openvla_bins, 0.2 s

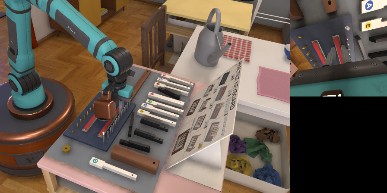R -112 50 998, -8 76 64, 93 29 -23, 20. Camera 731, 8 -76 -64

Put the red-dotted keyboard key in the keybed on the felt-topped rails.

128 123 124 128 128 128 47
